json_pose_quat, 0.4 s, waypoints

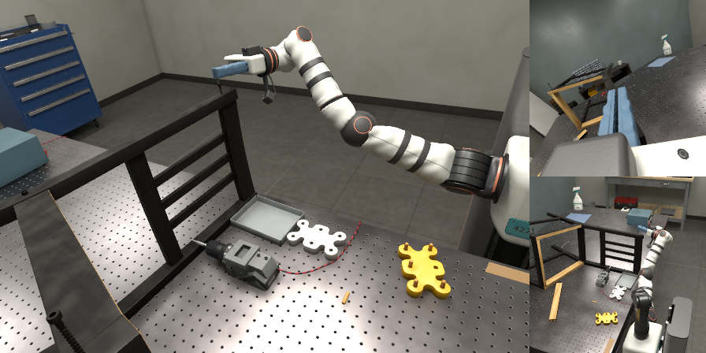R 248 -706 376, 93 -36 7, -35 -92 -16, 3. Camera 876 -182 627, -68 -47 -56, -51 86 -10
{"arm": {"position": [0.248, -0.706, 0.376], "rotation": [0.078, 0.658, -0.179, 0.727], "gripper": 0.003}}

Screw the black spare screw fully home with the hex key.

{"arm": {"position": [0.247, -0.704, 0.375], "rotation": [0.093, 0.663, -0.192, 0.717], "gripper": 0.000}}
